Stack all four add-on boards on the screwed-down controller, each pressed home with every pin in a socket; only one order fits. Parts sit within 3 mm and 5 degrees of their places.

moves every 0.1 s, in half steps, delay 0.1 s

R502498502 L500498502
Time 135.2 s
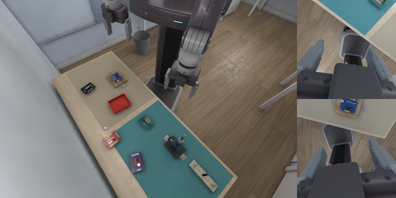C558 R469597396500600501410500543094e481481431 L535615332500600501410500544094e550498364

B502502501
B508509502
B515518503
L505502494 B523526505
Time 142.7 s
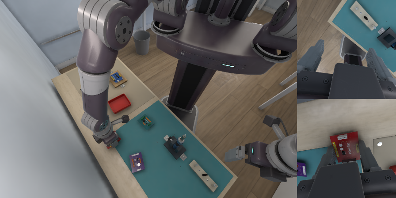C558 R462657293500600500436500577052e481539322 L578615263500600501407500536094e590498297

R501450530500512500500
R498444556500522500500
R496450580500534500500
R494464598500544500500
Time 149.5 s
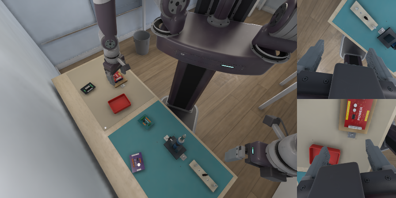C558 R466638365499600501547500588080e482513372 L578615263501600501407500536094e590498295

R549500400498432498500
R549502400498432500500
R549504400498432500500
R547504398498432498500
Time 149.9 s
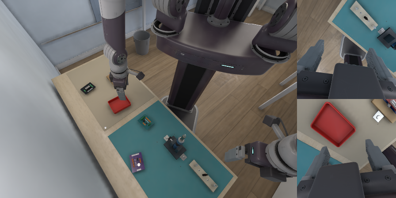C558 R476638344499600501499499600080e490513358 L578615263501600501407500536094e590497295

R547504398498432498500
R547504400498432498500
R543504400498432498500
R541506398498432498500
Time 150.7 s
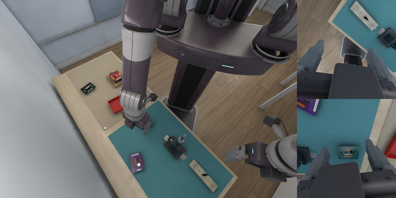C558 R492640300499600501414499552080e503521333 L578615263501600501407500536094e590497295

R509508394498432498500
R497514397498434500500
R493526411498436500500
R493534433498442500500
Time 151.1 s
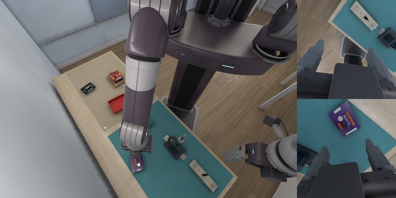C558 R493643277500600501400500504080e505531322 L578615263500600501407500536094e590497295

R496536459498454500500
R498532484498468502500
R500520496498484502500
R500506500
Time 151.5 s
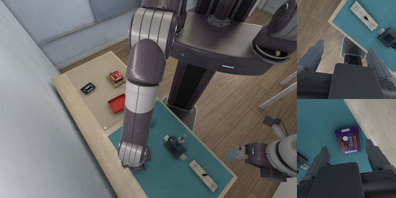C558 R492650270500600501403500474080e505542316 L578615263500600501407500536094e590497296

R500500502498500500500
hold
R500500502
R496508502
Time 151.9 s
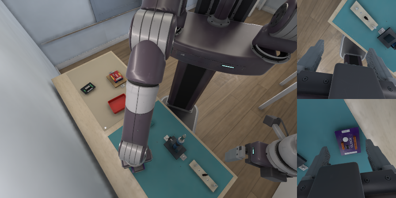C558 R492651270500600500404500474080e505543316 L578615263500600501407500536094e590497295

R494516499500500500487
R494522499
R496524502
R498518502
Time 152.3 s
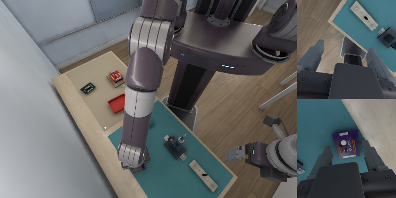C558 R491655270500600501404500474067e504546316 L578615263500600501407500536094e590497295

R500510502
R500506502
hold
hold
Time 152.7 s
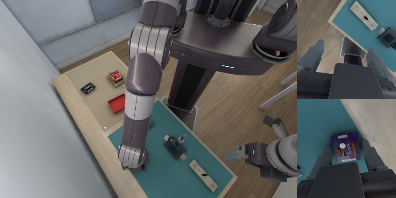C558 R491657269500600500404500474067e504549315 L578615263500600501407500536094e590497296

R502498502500500500460
R502498502500500500460
R500498502500500500460
R500498502500500500490
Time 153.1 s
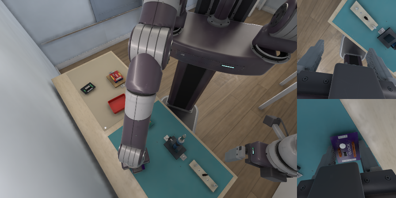C558 R491657269500600500404500474052e504549315 L578615263500600501407500536094e590497295

R500498502498500500490
R502498502498500500490
hold
R500498502
hold
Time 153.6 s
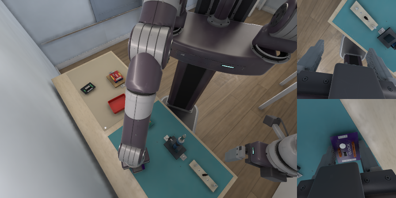C558 R491657269500600500404500474052e504549315 L578615263500600501407500536094e590497295

hold
hold
R500482504
R499462512500502500500
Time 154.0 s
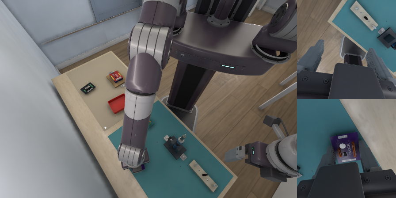C558 R490657270500600500404500474052e504549315 L578615263500600501407500536094e590497295

R493448533502514500500
R484444557502530500500e492440537
R478450578500548500500e487436547 Le498500498
R472464598500564498500
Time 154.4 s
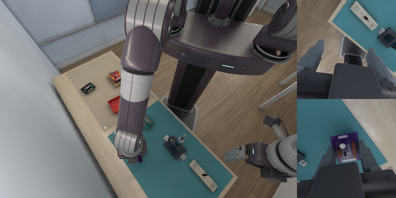C558 R488646278499600499401499489052e503538320 L578615263500600501407500536094e590497295

R469480609502570498500
R467488609502570498500
R466492611502570500500
R468494611502572500500
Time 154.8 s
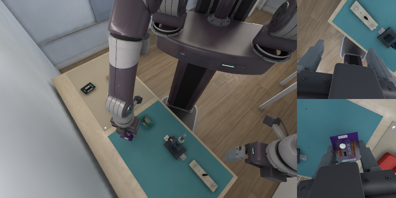C558 R481642300500600499408501539052e498526332 L578615263500600501407500536094e590497295

R470494612502572500500
R468494611502572500500
R468496611502570500500
R468496611502570500500
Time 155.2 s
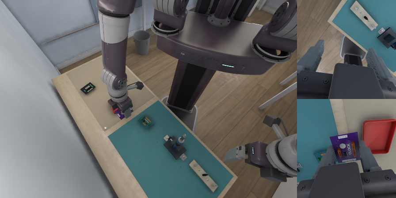C558 R475641324500600499440501580052e492520344 L578615263500600501407500536094e590497295

R466494611502572500500
R468494611502572500500
R468496611502570500500e475492568
R468496613502570500500e479496570
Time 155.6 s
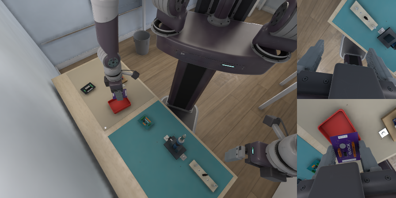C558 R468640347500600499489501599052e486516357 L578615263500600501407500536094e590497295

R468494613502570500500e481496570
R468496611504572500500
R471502602504572500500
R477508588502570500500
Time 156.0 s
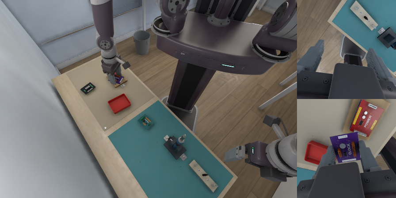C558 R461640370501600499541500591052e481515373 L578615263500600501407500536094e590497295

R483518565502558500500
R488526543502546502500
R494524523502532502500
R499516510500520500500
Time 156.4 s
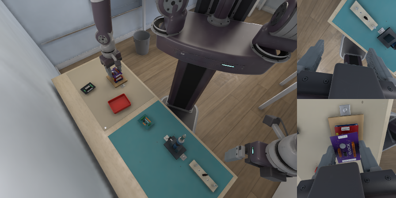C558 R458644382500600500573500568052e477519382 L578615263500600501407500536094e590497295

R502508504500510500500
hold
hold
hold
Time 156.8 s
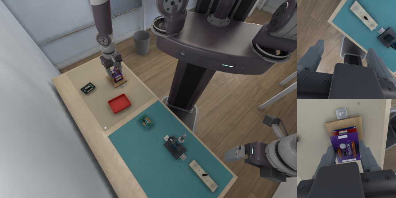C558 R458646383500600500577500563052e475521383 L578615263501600501407500536094e590497295

R502500500
hold
R502504500
R502506502
R502508502
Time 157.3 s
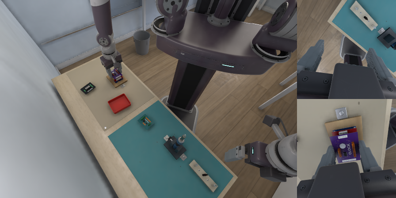C558 R458647383500600500577500563052e475522382 L578615263501600501407500536094e590497295

R502508500
R502512500
R502516500
R502520500
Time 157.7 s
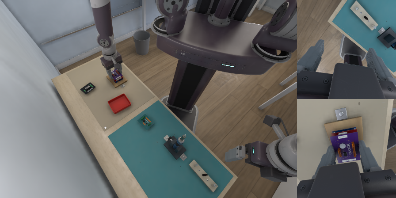C558 R458648383500600500577500563052e474523383 L578615263500600501407500536094e590497295

R502524500
R502522500
hold
R502514500
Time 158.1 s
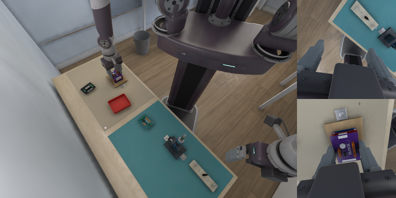C558 R458649383500600500577500563052e474524382 L579615263500600501407500536094e590497295

R502506500
R502500500
R502494500
hold
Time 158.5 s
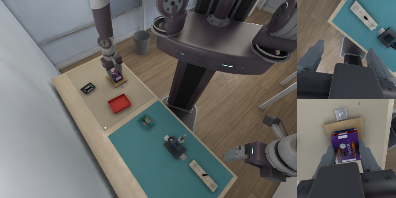C558 R458649383500600500577500563052e474524382 L578615263501600501407500536094e590498295

hold
hold
R502494500500500500514
hold
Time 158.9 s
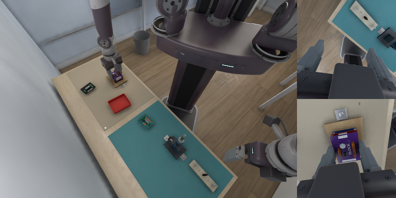C558 R458649383500600500577500563052e474524382 L578615263501600501407500536094e590497295

hold
hold
hold
hold
R504482500500500500514
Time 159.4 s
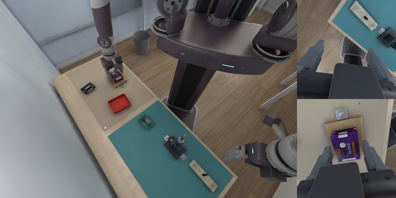C558 R458648383500600500577500563066e474523382 L578615263501600501407500536094e590497295

R505462494
R510444479
R518434462498498500500e547448477
R529442435e548452461 Le500500500
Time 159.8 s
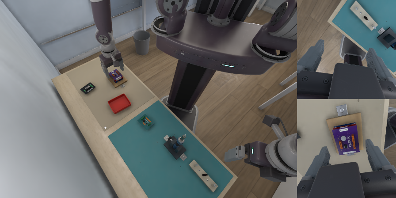C558 R458641380500600500577500563080e478517381 L578615263501600501407500536094e590497295

R537460411500498500500e530464445 Le500500502
R539480399500498500500e515478433 Le500500504
R539496395498496498500
R541508394
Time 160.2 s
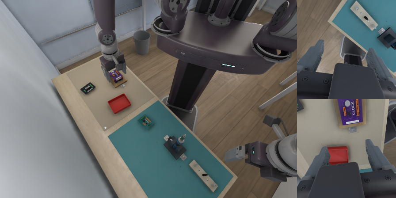C558 R465632363499600501576500565080e486508370 L578615263501600501407500536094e590498295

R545514396496498498500
R547518396496498500500
R551520399496496500500
R558520403
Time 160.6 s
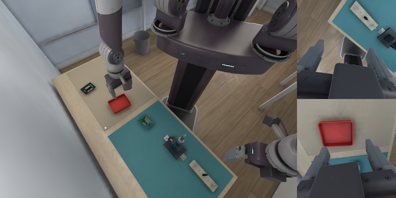C558 R473635341500600501575500566080e490511355 L578615263501600501407500536094e590498295

R566520410498498498500
R578522424498498498500
R589524439498496498500
R581534456e548534465 Le500502498
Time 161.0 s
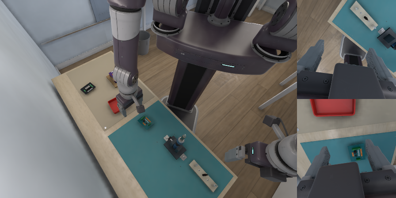C558 R487640322500600501574499568080e499516341 L578615263501600501407500536094e590497296

R563544470496498500500
R538544484
R519536494498498498500
R508520501
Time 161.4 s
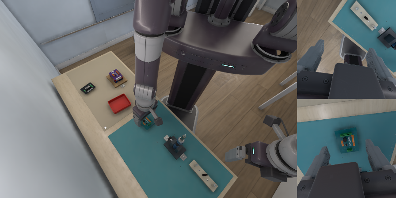C558 R500648315499600500572500569080e507524334 L578615263500600501407500536094e590497296

R502506502
hold
hold
R500508502
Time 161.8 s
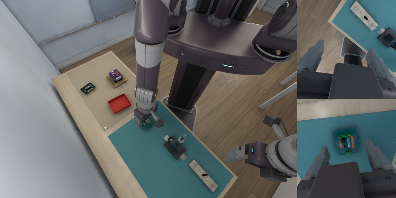C558 R501651314500600500572500570080e507526333 L578615263500600501407500536094e590497296

R500518502500500500487
R500522502
R500522502
R500518502
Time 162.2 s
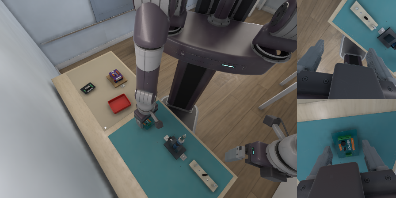C558 R501654315500600501572499569067e506529332 L578615263500600501407500536094e590497296

R500512502
R500506502
hold
hold
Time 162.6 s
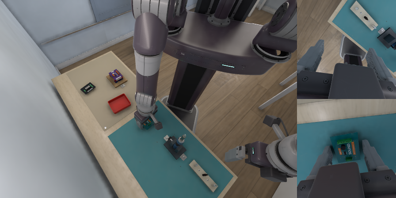C558 R501657315500600500572500570067e506532331 L578615263500600501407500536094e590497296

R502498502500500500460
R502498502500500500460
R500498500500500500460
R500498500500500500490
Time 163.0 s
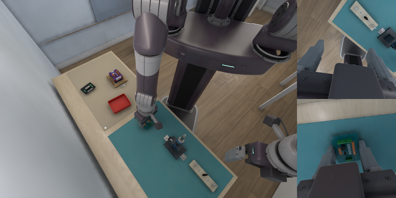C558 R501657315500600500572500569052e506532331 L578615263500600501407500536094e590497296

R500498502500500500490
R502498502498500500490
hold
R500498502500500500500
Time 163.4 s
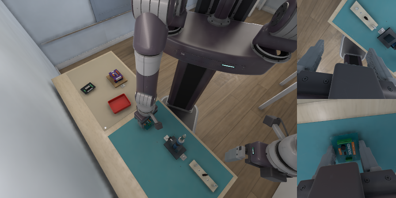C558 R501657315500600500572500569052e506532331 L578615263500600501407500536094e590497296

hold
hold
hold
R500484504
R495466508
